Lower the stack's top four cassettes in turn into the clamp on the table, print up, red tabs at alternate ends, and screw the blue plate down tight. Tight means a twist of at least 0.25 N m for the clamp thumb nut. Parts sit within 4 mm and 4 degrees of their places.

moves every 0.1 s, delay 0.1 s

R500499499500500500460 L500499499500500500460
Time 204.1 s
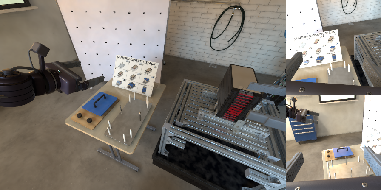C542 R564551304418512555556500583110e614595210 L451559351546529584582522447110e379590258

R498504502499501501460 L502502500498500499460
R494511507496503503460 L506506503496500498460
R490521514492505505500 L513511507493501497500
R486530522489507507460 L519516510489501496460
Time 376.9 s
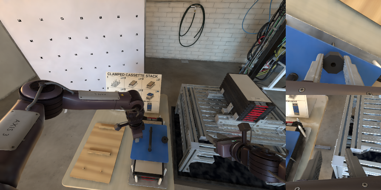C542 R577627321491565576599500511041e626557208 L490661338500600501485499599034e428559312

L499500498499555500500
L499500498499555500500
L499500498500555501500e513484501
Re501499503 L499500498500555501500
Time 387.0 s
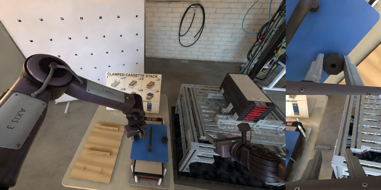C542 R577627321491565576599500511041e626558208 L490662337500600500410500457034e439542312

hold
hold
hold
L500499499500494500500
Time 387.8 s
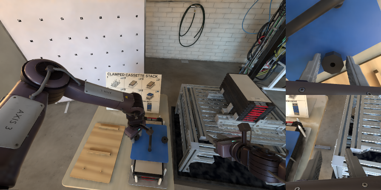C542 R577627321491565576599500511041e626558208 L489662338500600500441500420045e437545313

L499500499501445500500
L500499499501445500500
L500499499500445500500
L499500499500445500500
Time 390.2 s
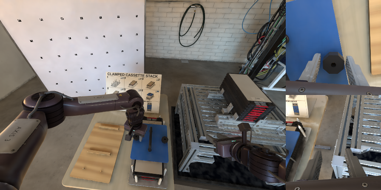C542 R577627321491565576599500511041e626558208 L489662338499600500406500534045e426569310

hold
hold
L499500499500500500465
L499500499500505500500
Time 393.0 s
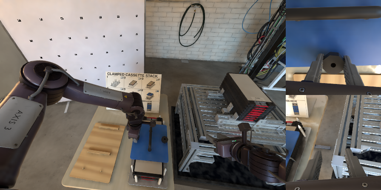C542 R577627321491565576599500511041e626558208 L490662338501600500468500405034e435546313

L497500499500555501500e511490500
L497500499501550501500
L497500499501529500500
hold
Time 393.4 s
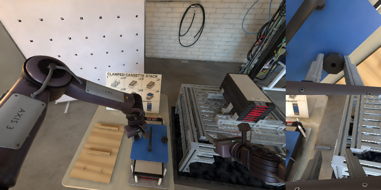C542 R577627321491564576599500511041e626558208 L490662338500600499412500453034e438543312

hold
L499499499500500500500
hold
hold
hold
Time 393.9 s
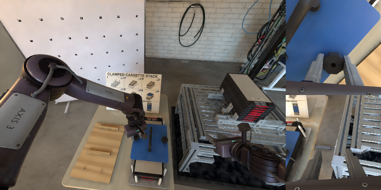C542 R577627321491565576599500511041e626558208 L490662338500600499410500456034e439542312

hold
L499499499500499500511
hold
hold
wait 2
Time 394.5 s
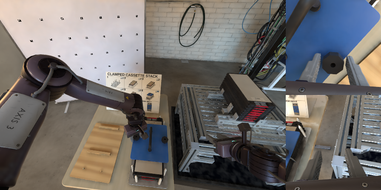C542 R577627321491565576599500511041e626558208 L490662338500600499410500456045e439542312

hold
L499500499501490500500
L498500500501468500500
L498500500500451500500
L498499500500446500500
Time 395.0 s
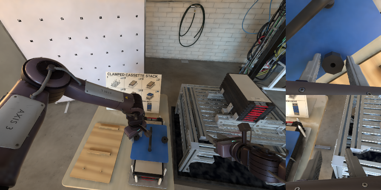C542 R577627321491565576599500511041e626558208 L490662338500600500437500422045e436546313

L498499499500445500500
L499500498500445500500
L500500499500445500500
L499499499501445500500
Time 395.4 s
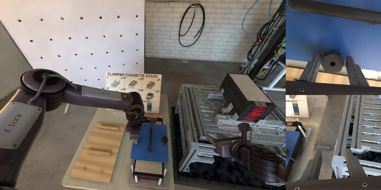C542 R577627321491565576599500511041e626558208 L489662338500600500506500400045e432552313

L499499499501446500500
L499500499500446500500
L499500499500445500500e498513499
L499500499500445500500
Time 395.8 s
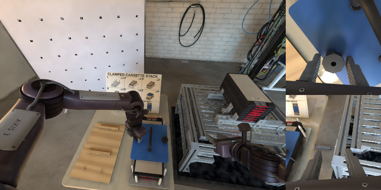C542 R577627321491565576599500511041e626558208 L489662338500600500578500438045e429559312

L499499499500446500500
L499499499500445500500
L499500499501445500500
L499500499500446500500
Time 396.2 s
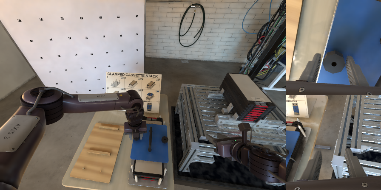C542 R577627321491565576599500511041e626558208 L489662338500600500598500518045e427564311

L500499499500446500500e502507499
L499499499500445500500e504501501
L499500499500445500500e503499501
L499500500500445500500e503499501
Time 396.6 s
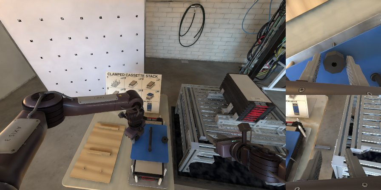C542 R577627321491564576599500511041e626558208 L489662338500600500553500585045e426568310

L499499500500445500500e503499501
L499499499500445500500e501501500
L499499498500445500500e502498501
L499499499500445500500
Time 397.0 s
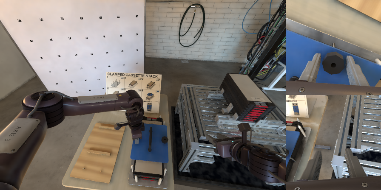C542 R577627321491565576599500511041e626557208 L489662338500600500471500596045e426568310

L500499499500445500500e502501500
L499500499500446500500e501500500
L499499500501456500460
L498500499500478500460
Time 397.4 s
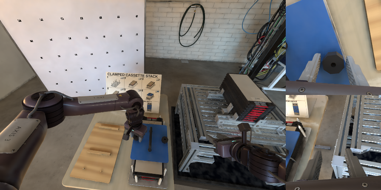C542 R577627321491565576599500511041e626558208 L489662338500600500408500539045e426569310

L499499499500494500460
L499499499500500500460
hold
hold
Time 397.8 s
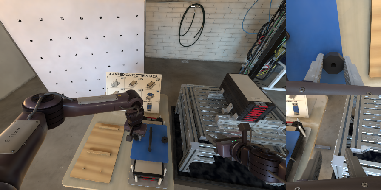C542 R577627321491565576599500511041e626558208 L489662338500600500406500534034e426569310

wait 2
L499500499500523500500
L499500499500546500500e504488503
L499500499500554500500
L499500499500554500500
